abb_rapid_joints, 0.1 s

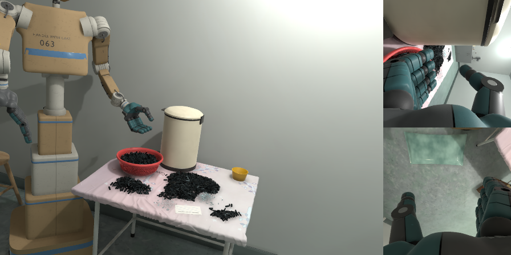R joints 52 12 49 14 -100 -84, 662 -242 1044, 0 0 -100, 0 100 0, 156, tips 0 -96 181, 43 93 184, 14 93 184, -14 93 184, -43 93 184. L joints -47 15 110 -72 -24 -83, 246 504 950, 74 54 -40, 36 17 92, 60, tips 0 44 180, 43 -41 183, 14 -41 183, -14 -41 183, -43 -41 183. Torso joints 732. Camera 1938 -162 1472, -83 48 -27, 47 87 13
T_ROB_R: MoveAbsJ [51.6,12.5,49.3,14.3,-99.5,-83.8], vmax, fine, tool0;
T_ROB_R: g_MoveTo 156.4;
T_ROB_R: Set_thumb [0.0,-95.8,180.6];
T_ROB_R: Set_index [42.7,92.9,183.7];
T_ROB_R: Set_middle [14.2,92.9,183.7];
T_ROB_R: Set_ring [-14.2,92.9,183.7];
T_ROB_R: Set_little [-42.7,92.9,183.7];
T_ROB_L: MoveAbsJ [-46.8,15.0,109.8,-72.2,-24.3,-83.3], vmax, fine, tool0;
T_ROB_L: g_MoveTo 59.6;
T_ROB_L: Set_thumb [0.0,44.3,179.9];
T_ROB_L: Set_index [42.7,-41.1,183.4];
T_ROB_L: Set_middle [14.2,-41.1,183.4];
T_ROB_L: Set_ring [-14.2,-41.1,183.4];
T_ROB_L: Set_little [-42.7,-41.1,183.4];
Set_torso [731.6];

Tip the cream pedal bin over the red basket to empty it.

T_ROB_L: MoveAbsJ [-46.8,11.7,110.9,-69.4,-31.6,-84.1], vmax, fine, tool0;
T_ROB_L: g_MoveTo 60.0;
T_ROB_L: Set_thumb [0.0,44.5,179.8];
T_ROB_L: Set_index [42.7,-41.5,183.4];
T_ROB_L: Set_middle [14.2,-41.5,183.4];
T_ROB_L: Set_ring [-14.2,-41.5,183.4];
T_ROB_L: Set_little [-42.7,-41.5,183.4];
